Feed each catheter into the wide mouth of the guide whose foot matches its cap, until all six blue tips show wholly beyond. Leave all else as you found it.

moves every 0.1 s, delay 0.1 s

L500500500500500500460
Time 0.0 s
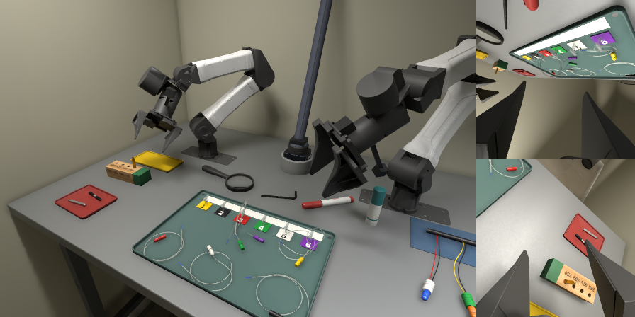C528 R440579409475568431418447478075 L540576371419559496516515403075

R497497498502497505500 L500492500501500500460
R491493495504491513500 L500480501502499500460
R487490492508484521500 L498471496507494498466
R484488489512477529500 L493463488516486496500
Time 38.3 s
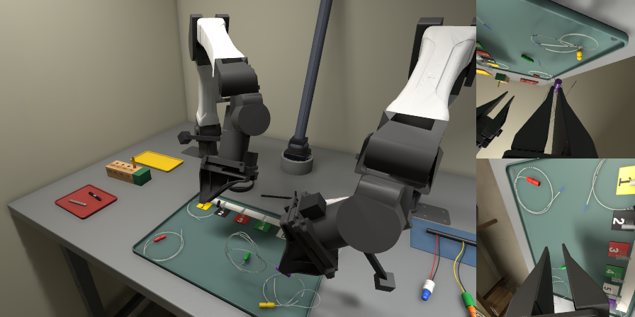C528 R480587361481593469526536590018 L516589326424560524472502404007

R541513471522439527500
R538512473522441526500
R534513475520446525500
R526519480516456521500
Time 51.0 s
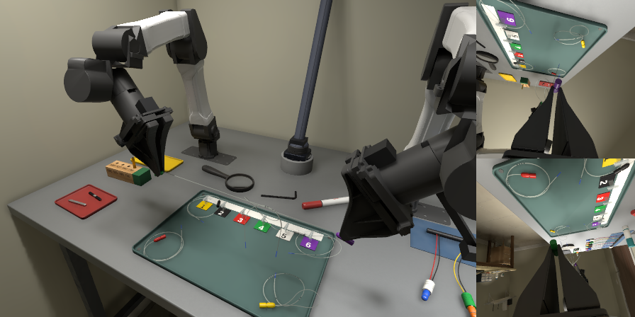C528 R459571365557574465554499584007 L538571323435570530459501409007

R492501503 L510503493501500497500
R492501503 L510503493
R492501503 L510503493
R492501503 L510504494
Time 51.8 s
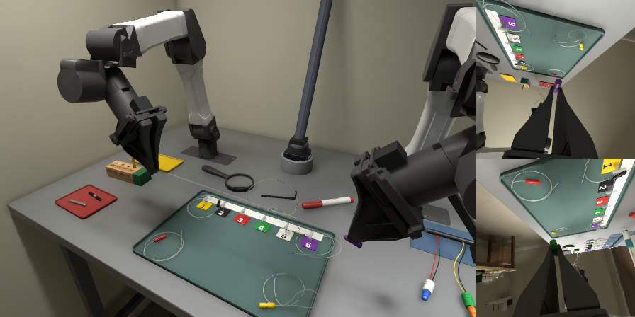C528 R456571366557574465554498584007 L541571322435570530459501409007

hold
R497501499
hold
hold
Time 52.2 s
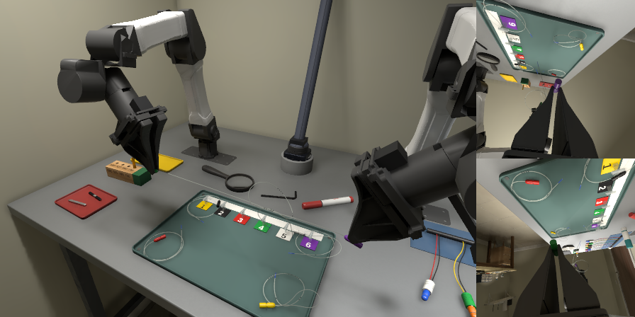C528 R456571366557574465554498584007 L541571322435570530459501409007

hold
hold
hold
hold
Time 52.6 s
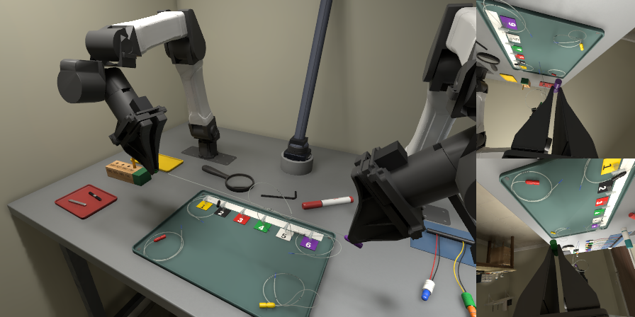C528 R456571366557574465554498584007 L541571322435570530459501409007

hold
hold
hold
hold
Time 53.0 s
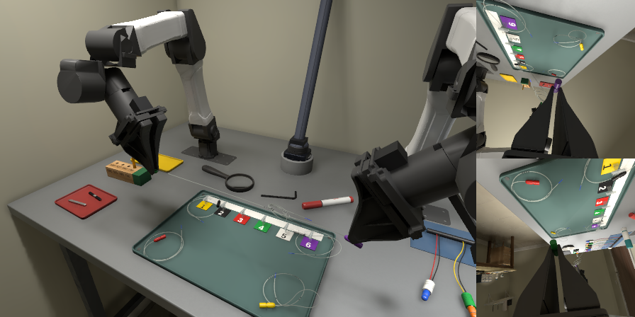C528 R456571366557574465554498584007 L541571322435570530459501409007

hold
hold
hold
hold
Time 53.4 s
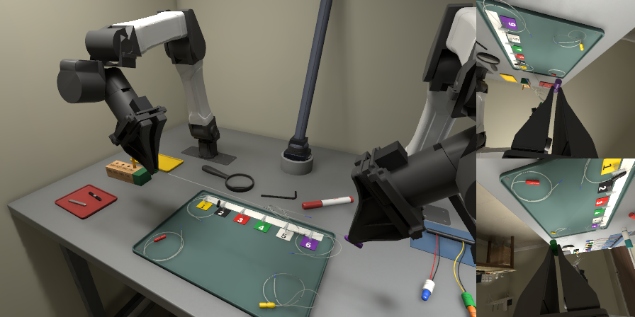C528 R456571366557574465554498584007 L541571322435570530459501409007

hold
hold
hold
hold
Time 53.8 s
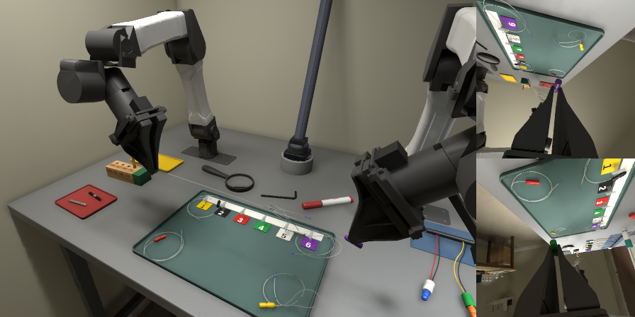C528 R456571366557574465554498584007 L541571322435570530459501409007

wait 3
R502507496502501500500 L494500502499499499500
R506512493503502501500 L483497508497499500500
R510514491 L473498514
R512515488 L466499518
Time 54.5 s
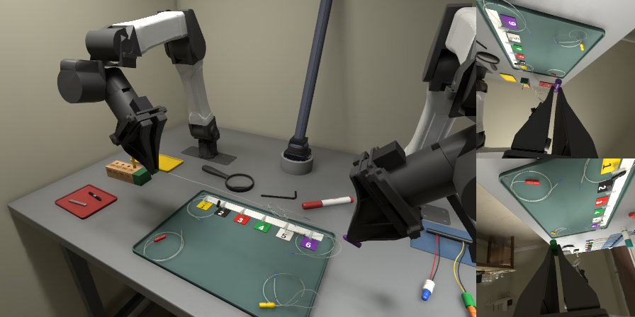C528 R457571366557574465554498584007 L539571323435570531459502409007

R514517488503502502500 L464498519496498501500
R514517488 L464496516
R513517488 L464496515496496502500
R511517488 L464495513497495502500
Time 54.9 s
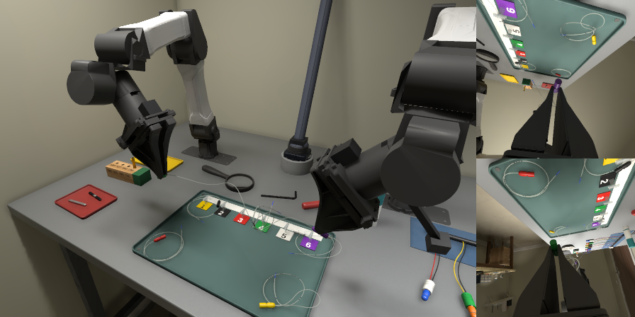C528 R462573363557575466553498585007 L529572330436570532457502410007

R507516490 L466496512
L471495510
L480495505497496502500
hold
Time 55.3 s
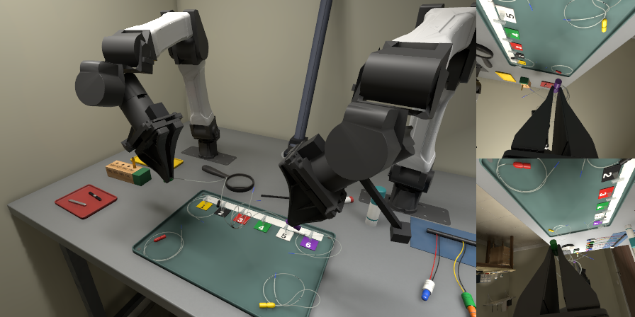C528 R465573361557575465554498584007 L519572335435569531458502409007

hold
L498497498
hold
hold
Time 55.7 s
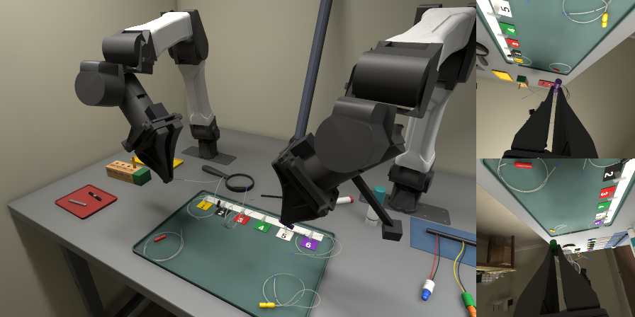C528 R465573361556575465554499584007 L517572335434569530460501409007

hold
hold
hold
hold
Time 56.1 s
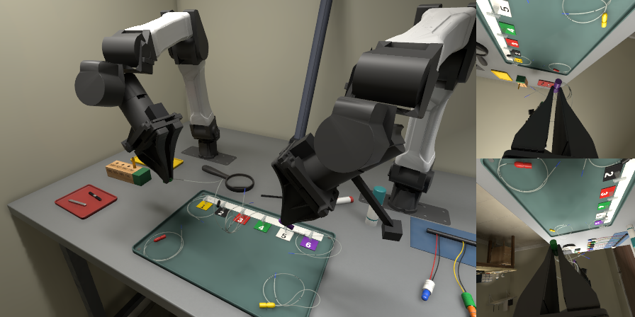C528 R465573361556575465554499584007 L517572335434569530460501408007

hold
hold
hold
hold
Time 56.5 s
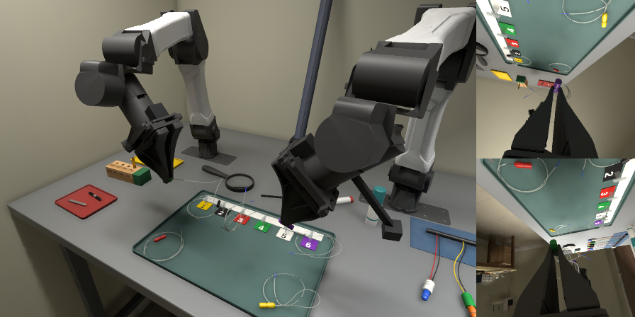C528 R465573361556575465554499584007 L517572335434569530460501408007

hold
R498502498494499506500 L500494499491501505500
R497493497485498511500 L500492498483502508500
R496489496477497516500 L499490496475503512500
R495481492469497520500 L496486493468503516500
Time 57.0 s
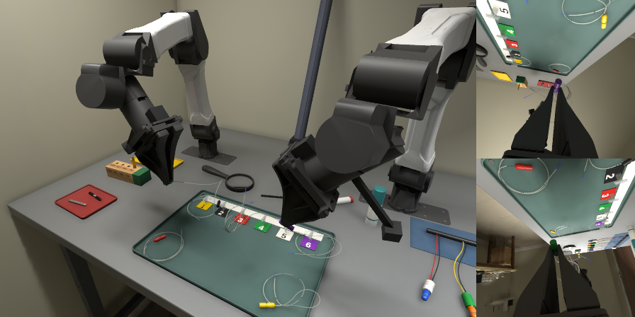C528 R465576361556575464554500584007 L518573335434569529460499408007

R493477485463497522500 L492483489464503520500
R490481480461498523500 L490484486462502521500
R488487478462499523500 L488484483461500522500
R487488477462499524500 L487483482460500523500
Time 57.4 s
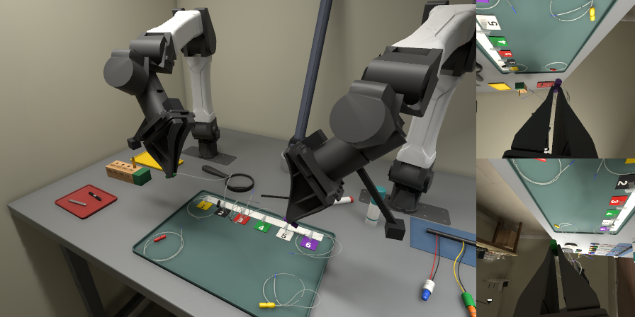C528 R466573363546572448550527582007 L520572337426566515459474412007

R487485477461500524500 L486480482460499524500
R487481476459500524500 L487477481460499525500
R488478476458500524500 L487474481460498525500
R488476476458500523500 L488472482459498526500
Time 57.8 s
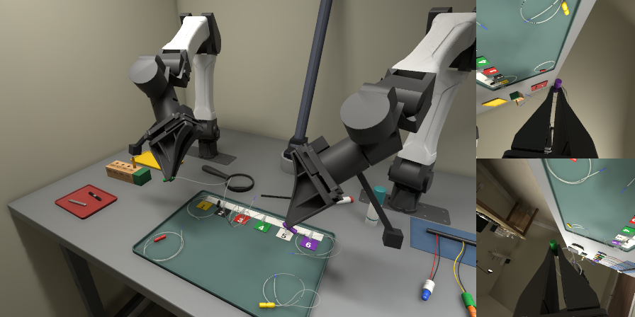C528 R464575361536562430542556572007 L519573335417555498466445424007

R489478475459501523500 L488475483460498525500
R489480476461501522500 L489477484461498524500
R491478479463502521500 L490475486464497522500
R491475481467502518500 L491472487468497520500
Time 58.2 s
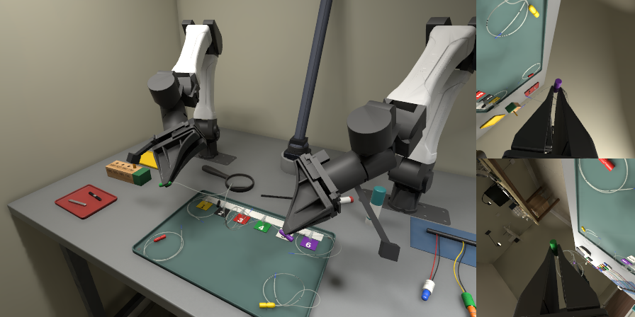C528 R463577358528546415531579553007 L518575333409538484477421443007

R492477484474502514500 L492474490475498516500
hold
hold
hold
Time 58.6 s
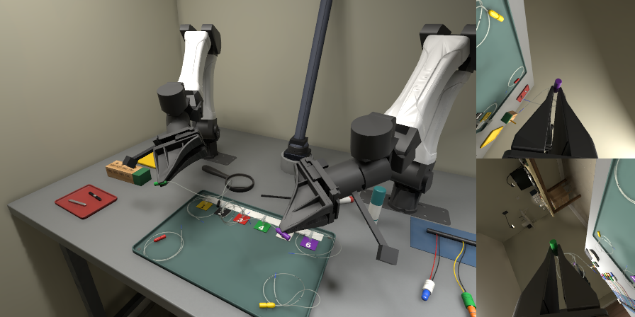C528 R461574354523528407521592533007 L516570331405520476490408462007

hold
R499501500
hold
hold
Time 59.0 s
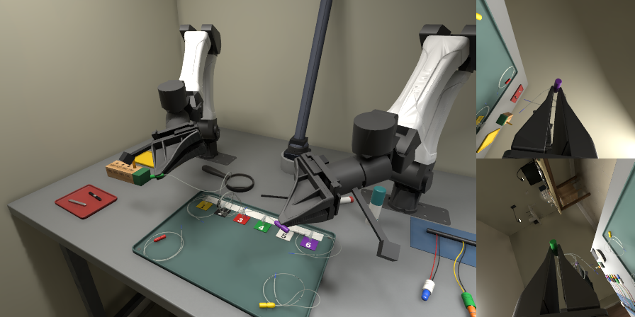C528 R461570353522523405519595527007 L516566330404515475494406467007

R497506493500500502500 L496505493
R495507486500498501500 L491506486499501500500
R491510479 L487507479
R489507473497498501500 L484503474497501502500
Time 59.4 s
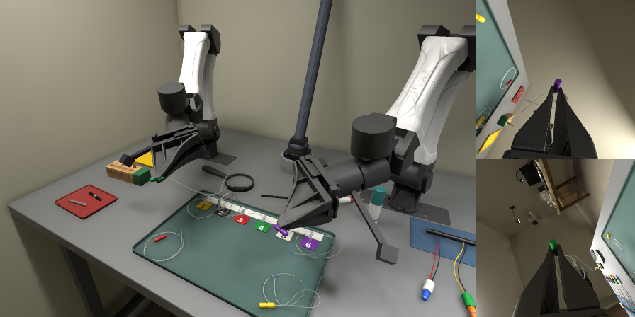C528 R460573352522525406519594529007 L515569329405517475493406465007

R488496471493498502500 L482493473
R489490472490498503500 L483487475493501507500
R493486478 L486486482
hold
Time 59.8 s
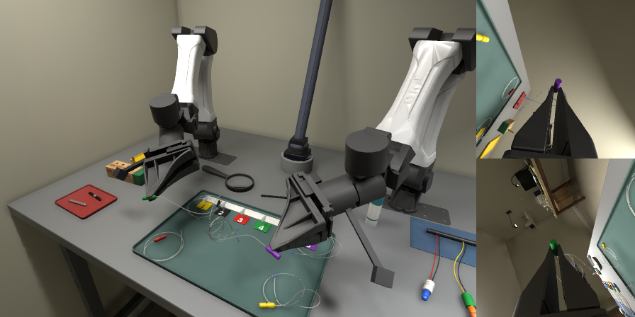C528 R457578347521526406520593531007 L512573322405518474492407465007

R498484488
hold
hold
hold
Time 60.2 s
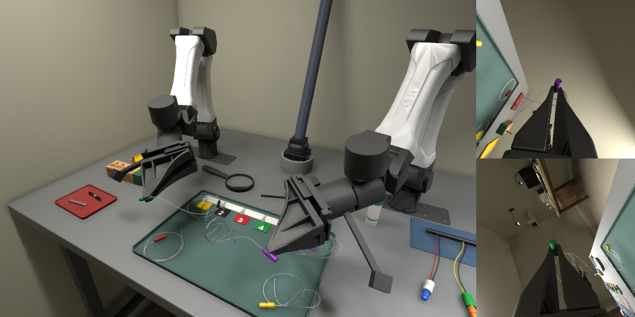C528 R456577345522524405519594528007 L511573322405516474494406466007

hold
hold
hold
hold
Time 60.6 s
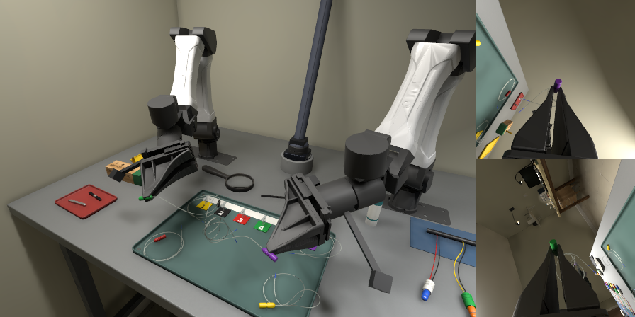C528 R456577345522523405519594528007 L511572322405516475494406466007

hold
hold
hold
hold
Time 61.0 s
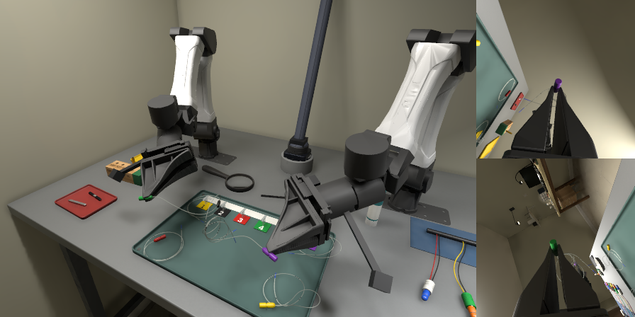C528 R456577345522523405519594527007 L511572322405516475494406466007

hold
R504493495504498496500 L504491503
R509498498512499489500 L513493511496501502500
R515510499524500482500 L519494516495500502500
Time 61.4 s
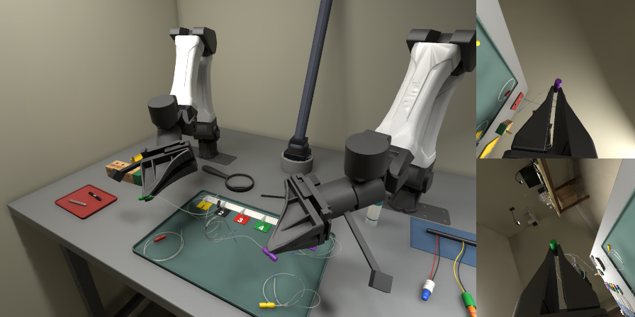C528 R456577345522524405519594528007 L511572322405515474494406466007

R520522501534502477500 L524496520494499503500
R524529504540503474500 L523492520493499504500
R526534507543504473500 L521487518492499505500
R526540511546506473500 L520486516491499506500
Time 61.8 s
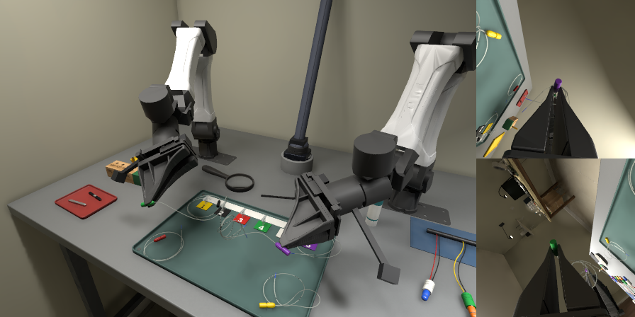C528 R460577342526539412533582546007 L517575327405516475493406467007

R526548514550508473500 L519485515
R528551518552509473500 L514486511
R530548520552510475500
R530544521552511476500
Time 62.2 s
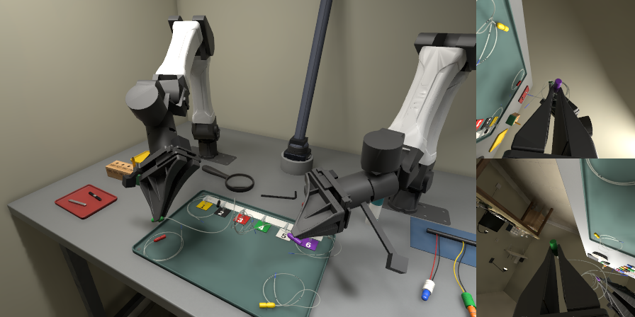C528 R464584339531562428551553568007 L522574332404513474495405470007

R529541522552512478500
R529538523551513480500
R529536525550514482500
R527532528547513485500
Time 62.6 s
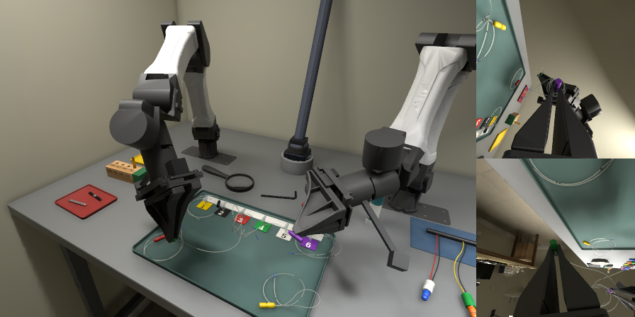C528 R470592337537579452564515575007 L522573332404512474496405471007

R525527529541512488500
R520520528532509491500
hold
hold
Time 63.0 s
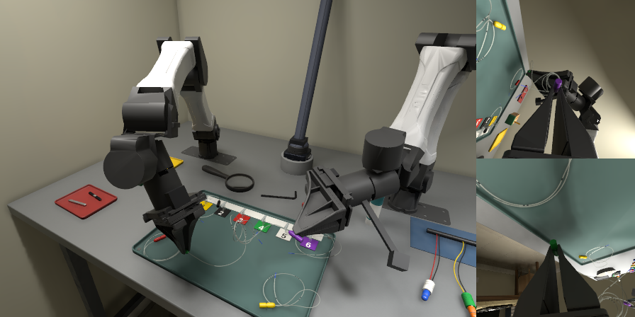C528 R474598340541587474571487569007 L522573332404512474496405471007

hold
hold
hold
R511515503505501496500
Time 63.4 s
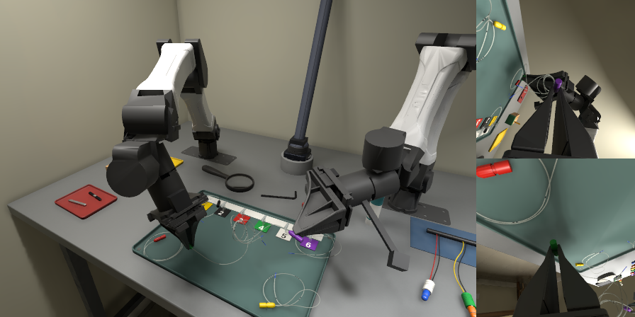C528 R475599344542589480573481566007 L522573332404512474496405471007

R515526503505502496500
R516533503
R515536502504501496500
R512532502
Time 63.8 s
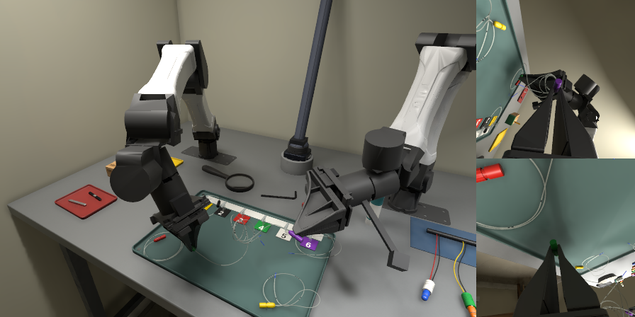C528 R477602345542589482573479565007 L522573332404512474496405471007

R509524499502501497506
R507517498501501497500
hold
hold
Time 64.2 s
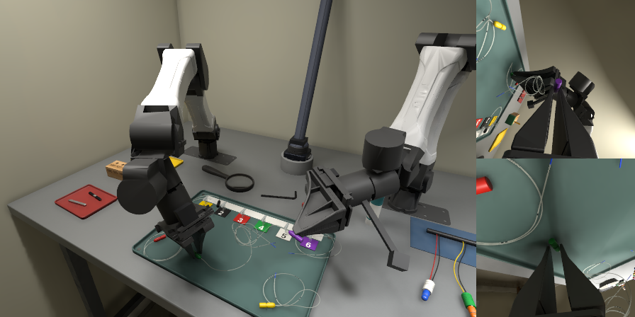C528 R478606345543589482573478565013 L522573332404512474496405471007

hold
hold
hold
hold
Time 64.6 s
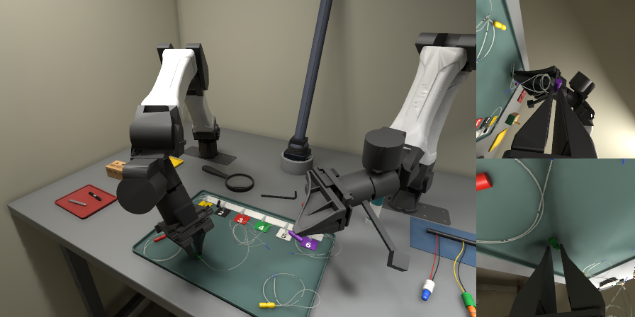C528 R478606344543589482573478565013 L522573332404512474496405471007

R502487500499499498500
R497462499496498498500
R490446503495498499500
R484435507
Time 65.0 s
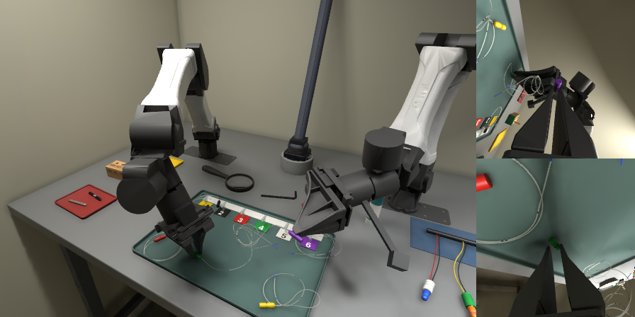C528 R477605345543589482573478564013 L522573332404512474496405471007

R481434510
R481440513
R488455512
hold
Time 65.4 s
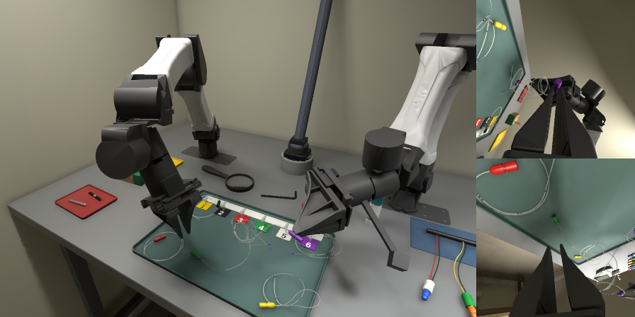C528 R472591345542588478573481565013 L522573332404512474496405471007

hold
hold
R502483503497498498500
hold
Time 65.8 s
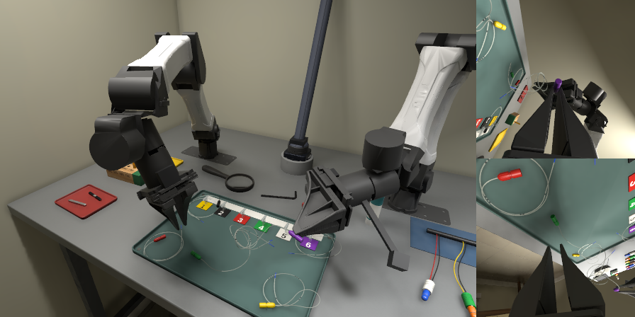C528 R471590347542589481573479565013 L522573332404512474496405471007

hold
hold
hold
hold
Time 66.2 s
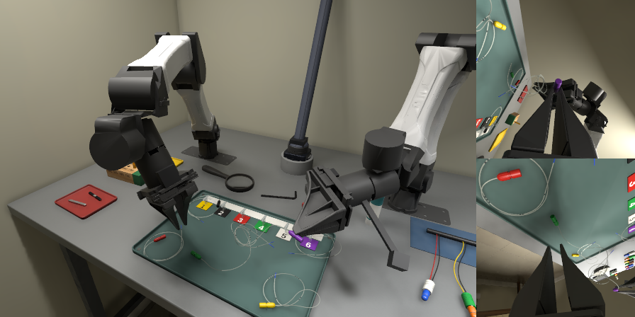C528 R471589348543588481573479565013 L522573332404512474496405471007

hold
hold
hold
hold
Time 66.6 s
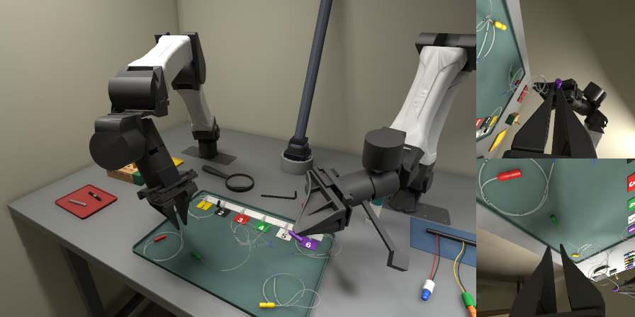C528 R471589348543588481573479565013 L522573332404512474496405471007

R503482499492493502500
R505481497487487507500
R512476497480478510500
R518472498474470514500
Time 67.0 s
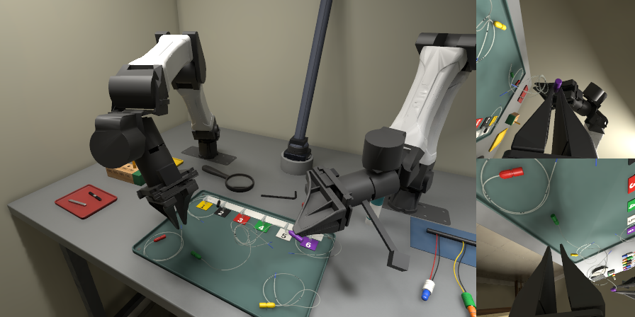C528 R471589348542588480570482569013 L522573332404512474496405471007

R525468496469463516500
R527467493465458517500
R526467490463457518500
R524470488463457519500
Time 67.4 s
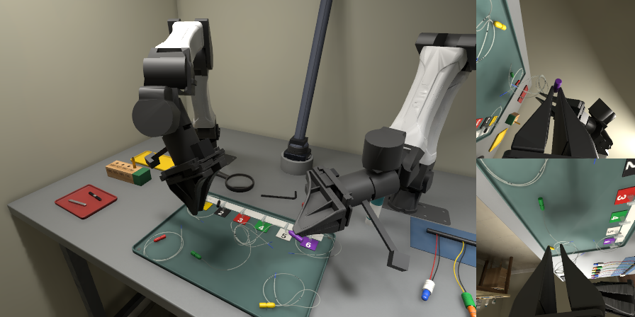C528 R480583351541588474546505589013 L522573332404512474496405471007

R525472486463457520500
R528475484464459520500
R533487479469463518500
R537499474476470516500
